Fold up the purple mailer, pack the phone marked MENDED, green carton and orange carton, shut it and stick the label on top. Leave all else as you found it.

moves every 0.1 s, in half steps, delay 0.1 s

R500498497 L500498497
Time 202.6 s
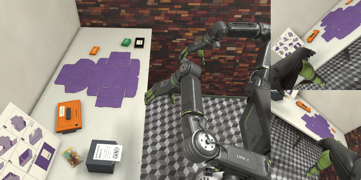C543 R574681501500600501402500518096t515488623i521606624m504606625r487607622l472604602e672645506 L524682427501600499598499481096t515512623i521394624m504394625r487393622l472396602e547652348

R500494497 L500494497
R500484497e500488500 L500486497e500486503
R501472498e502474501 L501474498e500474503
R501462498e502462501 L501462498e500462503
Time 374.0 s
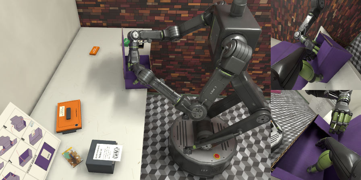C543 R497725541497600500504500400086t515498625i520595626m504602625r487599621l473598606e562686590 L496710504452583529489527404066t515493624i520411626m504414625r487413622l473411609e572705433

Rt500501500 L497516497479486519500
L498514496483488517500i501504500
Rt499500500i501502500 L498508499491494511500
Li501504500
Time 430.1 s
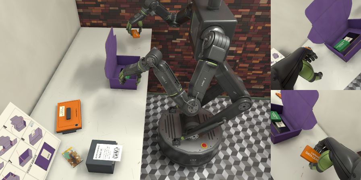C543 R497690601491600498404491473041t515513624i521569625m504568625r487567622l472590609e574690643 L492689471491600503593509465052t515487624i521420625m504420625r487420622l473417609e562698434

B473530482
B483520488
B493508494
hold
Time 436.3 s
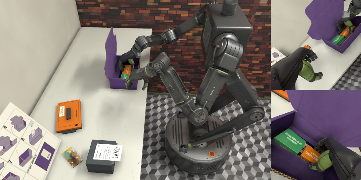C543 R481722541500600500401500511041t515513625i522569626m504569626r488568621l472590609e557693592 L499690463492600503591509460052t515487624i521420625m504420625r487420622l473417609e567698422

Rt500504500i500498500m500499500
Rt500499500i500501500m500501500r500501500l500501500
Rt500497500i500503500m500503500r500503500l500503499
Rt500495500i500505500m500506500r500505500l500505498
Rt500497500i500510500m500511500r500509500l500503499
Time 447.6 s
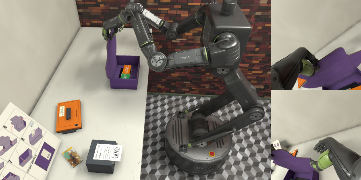C543 R465674586479542412403500523037t515520624i521573625m504573625r488574621l473575609e565691609 L461657529477597502597523489000t515464624i522451625m505451625r488450622l472449609e525658471

R503496497 L531504494504500535500e511544462
L534508494504498535500e514544465
L534510494504498535500t504472488i497515493m500507496r500504498l502503499e518546466
L535514493504498535500
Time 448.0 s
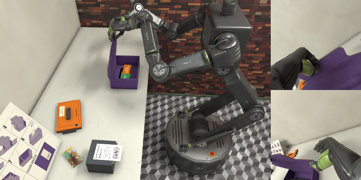C543 R465674586479542412403500523037t515520624i521573625m504573625r488574621l473575609e565691609 L466658529453588505587548490000t515464624i522451625m505451625r488450622l472449610e527666462

L535518493506498536500e528558473
L535522493506498536500i499514494r501504498e532560475
L533526491504498535500
L531532492504498535500
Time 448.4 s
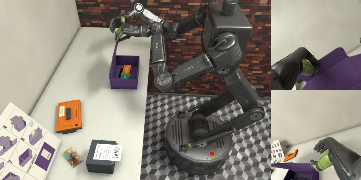C543 R465674586479542412403500523037t515520624i521573625m504573625r488574621l473575609e564690609 L474659528431571508571570492000t515463624i521451625m505451625r487451621l473448610e532677456

L528536492504498535500
L525540492504498535500
L524544494506498534500t503473488i497515493m500509495
L519548493506498534500e535536477
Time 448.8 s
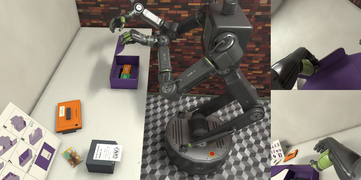C543 R465674586479542412403500523037t515520624i521573625m504573625r488574621l473575609e564690609 L480664528414550510549587494000t516463624i523451625m505450625r487450621l474450609e539687450

L514554493506498534500t502479492i498512495m500507497r501503499l500501500e531530482
L505560494504498527500t501493498i501505499m501503499r500501500l500499500
L498562499501498517500t501501500i502499501m502499500r500498500l500497500
L492558501498500499500t501503500i501497501m502498500r500496500l500495500
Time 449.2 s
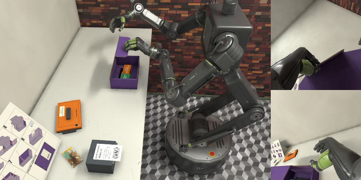C543 R465674586479542412403500523037t515520624i521573625m504573625r488574621l473575609e564690609 L483673527405528511528596497001t516465625i522449626m503448626r487450622l474451609e546693446

L487550503499500483500t500504499i501494500m501495499r500494500l500492500
L490532502500500484500t500509499i501485499m501489498r499485499l499483501
L496518502t499509498i500485497m500492496r500486499l499486500
Lt499506499i498485495m500492497r500491499
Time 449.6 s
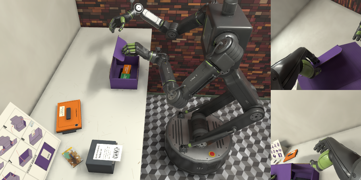C543 R464674586479542412403500523037t515520624i521573625m504573625r488574621l473575609e564690609 L482681528406533511533594497028t516476624i523433627m505432626r487435621l473436610e548696446

L500500497t499500500i498489495m500496498r501496500l499494500
L500488497498500496500t500499501i498495499m500496499r500496501l499493500
L496474499498500493500t500503501i499498502m500493500r501493500l500491500
L491464498499500489500i500502502r500493500l500493500e481482505
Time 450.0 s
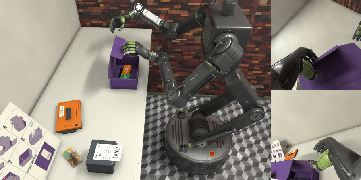C543 R465674586479542412403500523037t515520624i521573625m504573625r488574621l473575609e564690609 L482679528407535511534594496037t515477624i521424623m504426624r487429622l472429609e548695446

L488458498499500489500t500503500m500500501e478480508
L487460500499498489500i500503500m500503501r500498500e479482509
L488468498499498492500r500501500e484484510
L494482498500500494500i500502501r500502500
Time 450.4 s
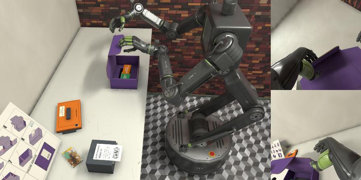C543 R465674586479542412403500523037t515520624i521573625m504573625r488574621l473575609e564690609 L479671528410543510543590495040t515480625i521426625m504425625r487423622l473423609e543691448

hold
L501496498
hold
L505498497
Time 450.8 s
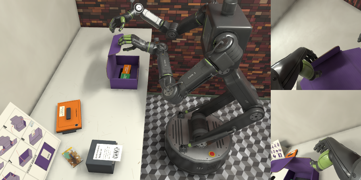C543 R465674586479542412403500523037t515520624i521573625m504573625r488574621l473575609e564690609 L478670528411544510544590495040t515480625i521426626m504425625r487425622l473423609e543690448

L528498495
L550496484
L554492454499504492500i500501499e516502453
L543494418495508481500e517484415
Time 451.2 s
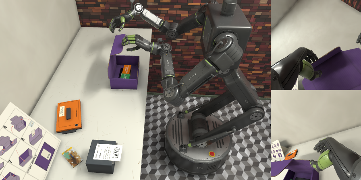C543 R465674586479542412403500523037t515520624i521573625m504573625r488574621l473575609e564690609 L487669524412546511546589494040t515480625i521426626m504425625r487425622l473423609e545692444

L512496392493510474500e518460385
L485498381493510468500i500499500e524436372
L472496377494510466500e535418368
L471496379494512466500e549406374
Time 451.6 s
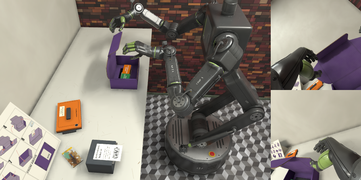C543 R465674586479542412403500523037t515520624i521573625m504573625r488574621l473575609e564690609 L487670503424563514562578487039t515480625i521427625m504425625r487425622l473423609e549684424

L470498383497514463500e558402387
L466498391504514461500t500499500r500501500l500501500e560406410
L461500423521510463500t501494499i500502500m500501500e542432444
L457502458537508463500t500499500i500499500m499500500e515464479
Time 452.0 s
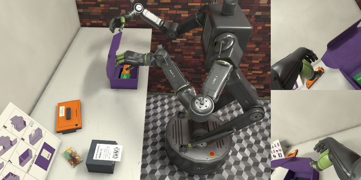C543 R465674586479542412403500523037t515520624i521573625m504573625r488574621l473575609e564691609 L480670479445581521579559481039t515480625i521426625m504425625r487425622l473424609e561663399

L455504485545506465500t500496499i500502500m500501500r500501500
L454504498547504469500t500502500i500500501m500501500
L459508502547504469500i500501500
L459508502545504468500
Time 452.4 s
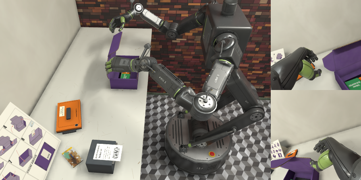C543 R464674586479542412403500523037t515520624i521573625m504573625r488574621l473575609e564691609 L471672477468580551591541494036t515477624i521427626m504426625r487426622l473424609e562659397

L459508502545504468500
L459510502547504469500i500499500
L459510502547502469500
L461508503546502470500
